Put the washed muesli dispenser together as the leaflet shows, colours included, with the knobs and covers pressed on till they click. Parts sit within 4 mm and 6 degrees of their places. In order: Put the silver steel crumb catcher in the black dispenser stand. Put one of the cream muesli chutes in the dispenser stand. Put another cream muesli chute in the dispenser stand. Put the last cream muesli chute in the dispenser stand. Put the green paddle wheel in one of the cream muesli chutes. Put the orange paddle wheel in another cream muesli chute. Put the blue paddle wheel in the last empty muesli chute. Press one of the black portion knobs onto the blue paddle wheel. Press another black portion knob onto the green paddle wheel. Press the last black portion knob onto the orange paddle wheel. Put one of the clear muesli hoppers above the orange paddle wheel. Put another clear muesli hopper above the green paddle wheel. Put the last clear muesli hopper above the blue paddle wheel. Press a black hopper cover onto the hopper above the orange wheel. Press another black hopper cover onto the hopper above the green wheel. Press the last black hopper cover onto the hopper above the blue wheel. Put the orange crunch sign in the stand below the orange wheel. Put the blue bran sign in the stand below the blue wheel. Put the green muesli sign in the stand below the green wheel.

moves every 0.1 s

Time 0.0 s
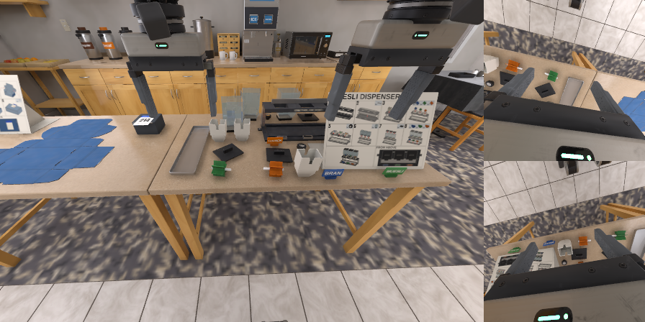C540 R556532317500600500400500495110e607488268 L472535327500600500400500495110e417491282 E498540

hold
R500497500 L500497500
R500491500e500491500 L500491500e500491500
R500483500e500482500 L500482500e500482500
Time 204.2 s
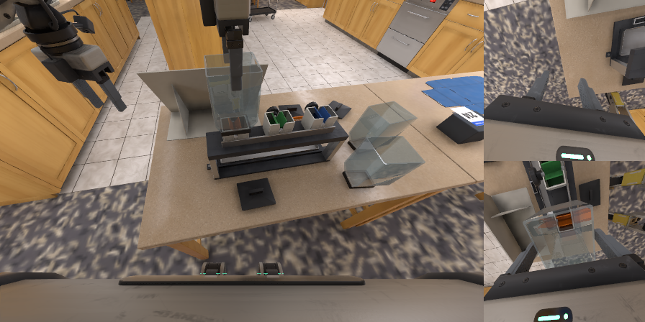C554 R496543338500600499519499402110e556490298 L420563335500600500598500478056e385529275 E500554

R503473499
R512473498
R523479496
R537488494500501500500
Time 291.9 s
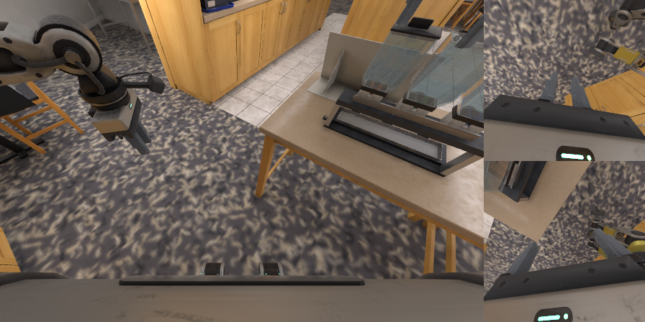C554 R584525337500600500523500403110e611494275 L442578315500600500522500403027e384517272 E500554

B490500515
R501501501500501500500 L501501502 B498500507
B507500510
L501500501 B518500521
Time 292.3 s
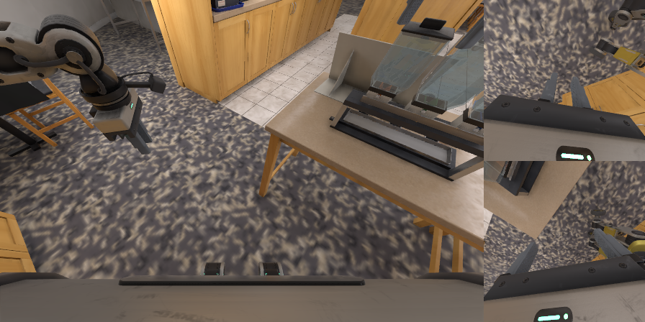C554 R584525337500600500522500402110e611494275 L442578316500600500522500403027e384517273 E500554

L499501501 B528501535
L499501501 B538502547
R499500502 B545503557
L499500500 B552503566
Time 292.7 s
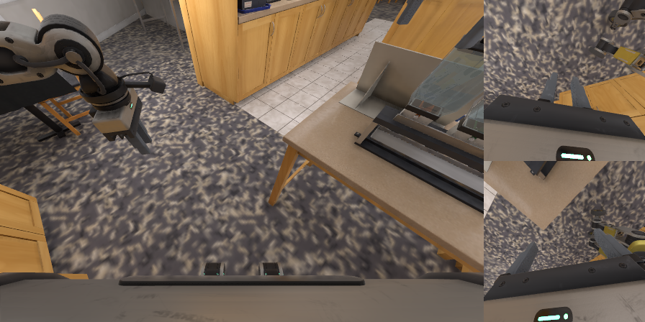C554 R584525337500600500522500403110e611494275 L442578315500600500522500403027e384517272 E500554

R498500501500499500500 B556503572
B559504575
B560504576
R499500500 B559504575
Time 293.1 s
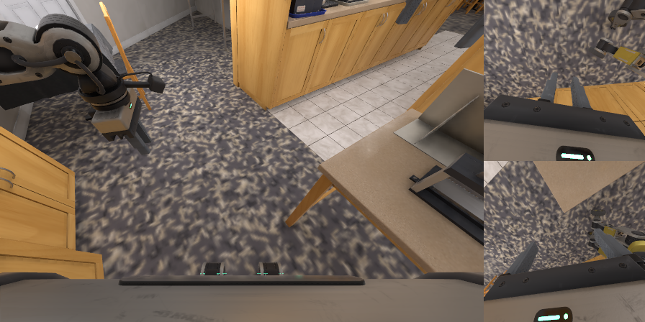C554 R584525337500600500523500403110e611494274 L442578315500600500522500403027e384517272 E500554

L499501500 B556504572
B552504566
B546503558
B538502548
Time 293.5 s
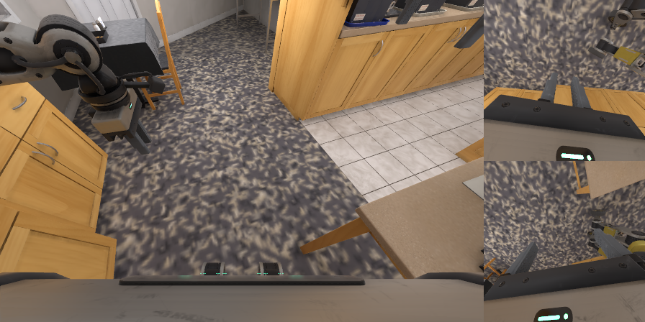C555 R584525337500600500523500403110e611494274 L442578315500600500522500403027e384517271 E500554

L501499499 B529501537
R502499498 B519500525
L501499500 B509500511
R502499497500501500500 B503500501
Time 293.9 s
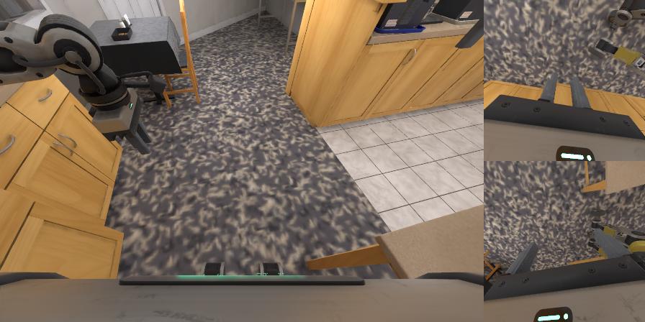C555 R584525337500600500523500403110e611494274 L442578315500600500522500403027e385517272 E500554

L501499499 B503500496
B507500495
R500501502 B512500493
B516500490
